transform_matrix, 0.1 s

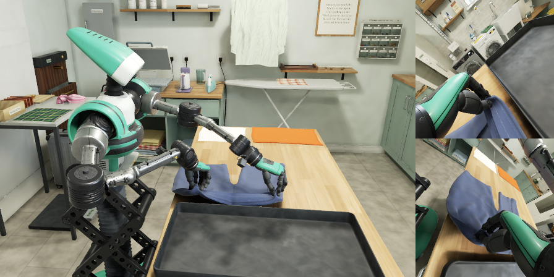R 362 -152 232, 1 0 -100, 34 94 0, 0, tips 17 45 121, 22 62 126, 4 57 124, -12 53 122, -28 55 109. L 670 -159 233, 24 -3 -97, -96 16 -24, 0, tips 16 -34 126, 21 -49 125, 5 -49 125, -12 -47 122, -28 -49 109. Base. Camera 514 -1288 879, -8 93 -37, 100 9 0
right matrix: -0.939 0.344 0.012 0.362 0.344 0.939 -0.001 -0.152 -0.011 0.004 -1.000 0.232; gripper: 0.000; thumb: 0.017 0.045 0.121; index: 0.022 0.062 0.126; middle: 0.004 0.057 0.124; ring: -0.012 0.053 0.122; little: -0.028 0.055 0.109
left matrix: -0.160 -0.958 0.236 0.670 -0.987 0.157 -0.032 -0.159 -0.006 -0.238 -0.971 0.233; gripper: 0.000; thumb: 0.016 -0.034 0.126; index: 0.021 -0.049 0.125; middle: 0.005 -0.049 0.125; ring: -0.012 -0.047 0.122; little: -0.028 -0.049 0.109
base: 0.000 0.000 0.000

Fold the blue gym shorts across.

right matrix: -0.940 0.341 0.005 0.361 0.341 0.940 -0.001 -0.155 -0.005 0.001 -1.000 0.244; thumb: 0.019 0.068 0.109; index: 0.020 0.042 0.118; middle: 0.004 0.050 0.121; ring: -0.012 0.054 0.122; little: -0.027 0.055 0.109
left matrix: -0.150 -0.960 0.237 0.670 -0.989 0.147 -0.030 -0.158 -0.006 -0.239 -0.971 0.244; thumb: 0.020 -0.073 0.108; index: 0.018 -0.030 0.116; middle: 0.005 -0.042 0.120; little: -0.028 -0.050 0.109
